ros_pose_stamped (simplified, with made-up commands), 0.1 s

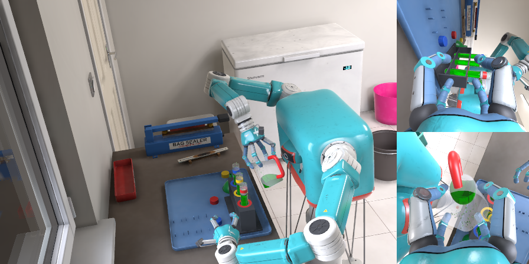R 268 104 232, -27 47 -84, 84 -30 -44, 73, tips 0 -42 123, 43 0 123, 0 44 123, -45 0 123. L 447 247 103, -11 -98 -17, 69 -20 70, 59, tips 0 36 124, 37 0 123, 0 -37 123, -37 0 123. Base. Camera 594 1506 1134, -7 -88 -47, -98 14 -11
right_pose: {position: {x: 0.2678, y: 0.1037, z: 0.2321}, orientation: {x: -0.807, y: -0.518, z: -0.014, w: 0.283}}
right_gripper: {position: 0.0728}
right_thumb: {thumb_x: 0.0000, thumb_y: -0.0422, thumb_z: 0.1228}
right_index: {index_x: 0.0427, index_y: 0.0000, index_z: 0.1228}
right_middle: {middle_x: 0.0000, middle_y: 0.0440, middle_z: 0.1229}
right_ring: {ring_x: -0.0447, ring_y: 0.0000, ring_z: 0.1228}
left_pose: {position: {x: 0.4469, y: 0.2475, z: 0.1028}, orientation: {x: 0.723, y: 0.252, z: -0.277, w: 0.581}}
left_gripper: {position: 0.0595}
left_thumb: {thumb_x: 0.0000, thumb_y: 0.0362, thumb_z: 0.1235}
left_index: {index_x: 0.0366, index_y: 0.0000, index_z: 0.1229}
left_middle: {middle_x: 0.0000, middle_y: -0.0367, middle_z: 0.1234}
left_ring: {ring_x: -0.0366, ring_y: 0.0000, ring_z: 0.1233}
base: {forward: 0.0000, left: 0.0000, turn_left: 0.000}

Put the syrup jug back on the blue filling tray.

right_pose: {position: {x: 0.2674, y: 0.0541, z: 0.2271}, orientation: {x: -0.861, y: -0.466, z: -0.023, w: 0.202}}
right_gripper: {position: 0.0579}
right_thumb: {thumb_x: 0.0000, thumb_y: -0.0213, thumb_z: 0.1178}
right_index: {index_x: 0.0127, index_y: 0.0000, index_z: 0.1148}
right_middle: {middle_x: 0.0000, middle_y: 0.0141, middle_z: 0.1149}
right_ring: {ring_x: -0.0148, ring_y: 0.0000, ring_z: 0.1148}
left_pose: {position: {x: 0.4469, y: 0.2475, z: 0.1029}, orientation: {x: 0.723, y: 0.252, z: -0.276, w: 0.581}}
left_gripper: {position: 0.0533}
left_thumb: {thumb_x: 0.0000, thumb_y: 0.0312, thumb_z: 0.1235}
left_index: {index_x: 0.0325, index_y: 0.0000, index_z: 0.1229}
left_middle: {middle_x: 0.0000, middle_y: -0.0317, middle_z: 0.1234}
left_ring: {ring_x: -0.0316, ring_y: 0.0000, ring_z: 0.1233}
